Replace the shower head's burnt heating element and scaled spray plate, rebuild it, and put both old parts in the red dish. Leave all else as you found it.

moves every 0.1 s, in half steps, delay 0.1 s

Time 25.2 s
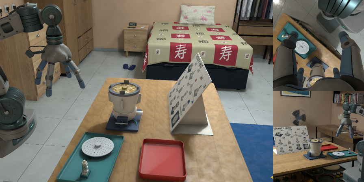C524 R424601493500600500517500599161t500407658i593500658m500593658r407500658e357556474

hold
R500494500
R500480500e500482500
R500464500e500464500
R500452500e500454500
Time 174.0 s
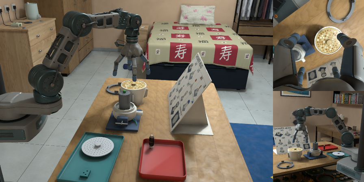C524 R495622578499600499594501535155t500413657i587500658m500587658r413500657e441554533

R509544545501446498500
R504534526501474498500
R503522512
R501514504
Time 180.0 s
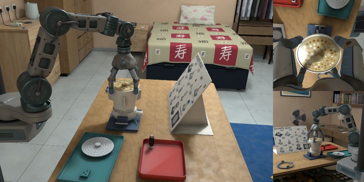C524 R486622534500600500431500572133t500424658i576500658m500576658r424500658e425542498

R502508500
R500508500
hold
R502498500
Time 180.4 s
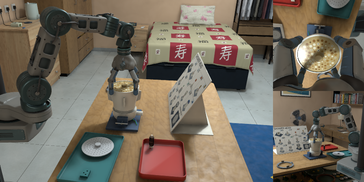C524 R486623534500600500431500572133t500425658i576500658m500576658r424500658e425542498

hold
hold
hold
hold
hold
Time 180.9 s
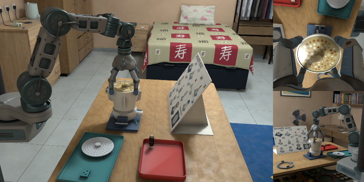C524 R486623534500600500431500572133t500425658i576500658m500576658r424500658e425543498

hold
R500494500
R500492500
hold
R500500500
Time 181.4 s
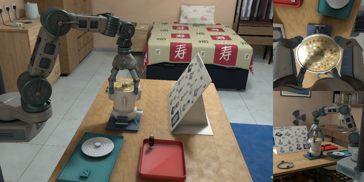C524 R486622534500600500431500572133t500425658i576500658m500576658r424500658e425542498

R500504500
R500508500
R498508500
R498506500
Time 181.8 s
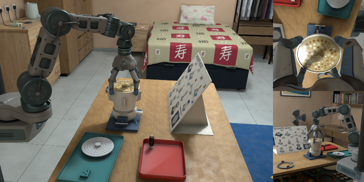C524 R486624534499600500431500572133t500424658i576500658m500576658r424500658e425543498

hold
hold
R500502500500522500500
R500502500500550500500
R500502500500578500500
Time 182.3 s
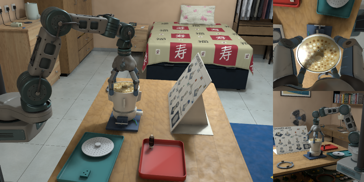C524 R486624534500600500439500579133t500425658i576500658m500576658r424500658e425542499

R500502500500596500500
R500502500500606500500
R500502500500608500500
R500502500500608500500
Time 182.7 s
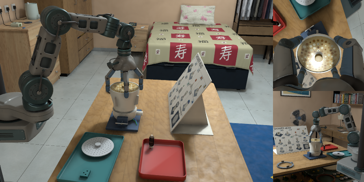C524 R486624534500600500506500600133t500425658i576500658m500576658r424500658e425542499

R500502500500608500500
R500502500500608500500
R500502500502606500500
R500502500502606500500
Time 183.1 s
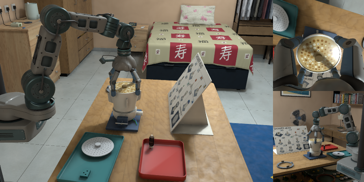C524 R486624534500600500575500566133t500425658i576500658m500576658r424500658e424541501

R500502500500608500500e500500500
R500502500500608500500
R500502500502606500500
R500502500502608500500
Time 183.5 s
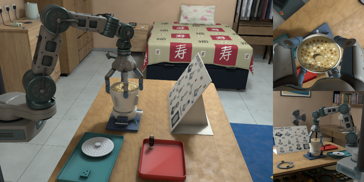C524 R486624534500600500600500492133t500425658i576500658m500576658r424500658e424540501

R500502500502608500500
R500502500500606500500
R498502500500606500500
R498502500502608500500
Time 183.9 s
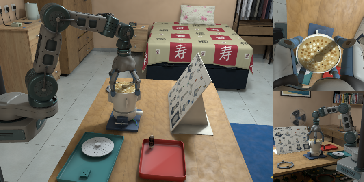C524 R486624534500600500565500424133t500425658i576500658m500576658r424500658e423539504

R498502500502608500500
R500502500500606500500
R500502500500602500500
R498502500500582498500e499500502
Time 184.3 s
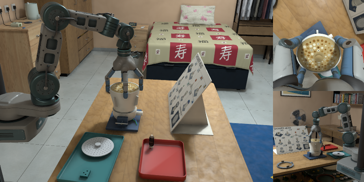C524 R486624534500600500491500400133t500425658i576500658m500576658r424500658e423539506

R498502500500558498500
R498502500502530500500
hold
hold
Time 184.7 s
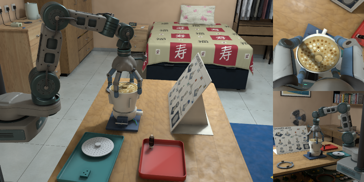C524 R486624534500600500455500410133t500425658i576500658m500576658r424500658e422539506

hold
R500498500500500500500
hold
hold
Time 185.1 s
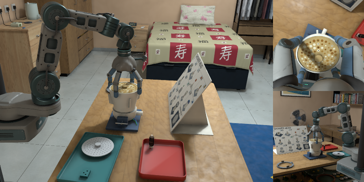C524 R486624534500600500455500411133t500425658i576500658m500576658r424500658e423539506

Rt500521501m501466500r533500500
R500500500t500513501i480500501m501480501r520500501
R498502500500496500500t500502500i497500500m500497500r503500500
R498502500500494498500t500498500i502500500m500502500r498500500
R498502500500492498500t500496500i503500500m500503500r496500500
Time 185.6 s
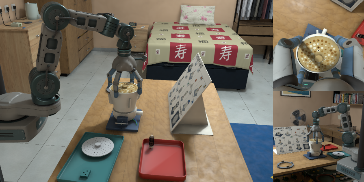C524 R486624534500600500457500410137t500423658i578500658m500578658r423500658e422539506

R498502500500482500500t500493501i507500501m500507501r493500501
R500502500500462500500t500492500i508500500m500508500r493500500
R500500500500440500500m500505500
R500498500500416500500t500498499i502500499m500501499
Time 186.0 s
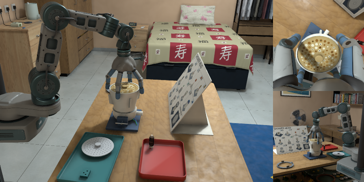C524 R486625534501600500482500402153t500414658i586500658m500586658r415500658e422539505

R500498500500400500500m500500499
R500500500500392500500
R500500498500392500500
R501500498500394500500
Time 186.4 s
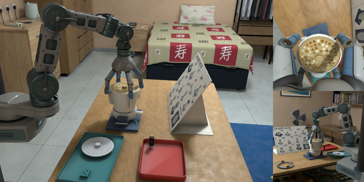C524 R486625534501600500555500417153t500414657i586500658m500586657r415500658e423539503

R502500500500394500500
R500500500500392500500
R500500500500392500500
R500500500500394500500
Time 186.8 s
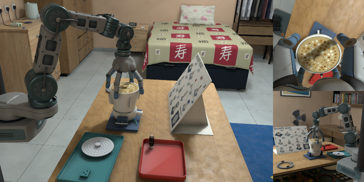C524 R486625534500600501598500481153t500414657i586500657m500586657r415500658e424540502

R500500500498394500500
R500500500498392499500
R500500500500392498500
R500500500500394500500
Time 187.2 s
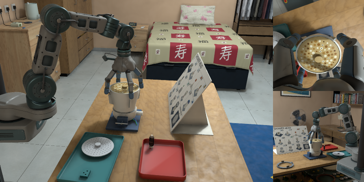C524 R486625534501600500583499556153t500414657i586500657m500586657r415500658e424541501

R500500500500394500500e506508490
R500500500500392500500
R500500500500392500500
R500500500498394500500
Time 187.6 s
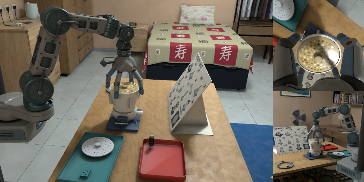C524 R486625534500600501518499598153t500414657i586500657m500586657r415500658e425542499

R500500502498394499500
R500500500500392498500
R500500500500402500500
R500500500500424500500
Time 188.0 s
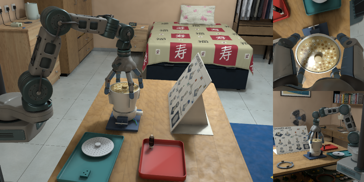C524 R486625534500600500445500583153t500414657i586500657m500586657r415500658e425542499

R500500500500452500500
R500500500500478500500
R500500500
hold
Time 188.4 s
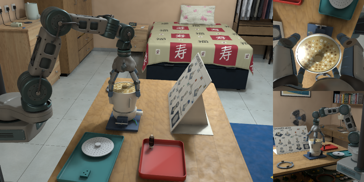C524 R486625534500600500427500569153t500414657i586500657m500586657r415500658e425543499

hold
Rt500510500i490500500m500490500r508500499
Rt500512500i488500500m500488500r511500499
Rt500511500i488500500m500489500r511500500
Rt500503501i495500501m500495501r504500501
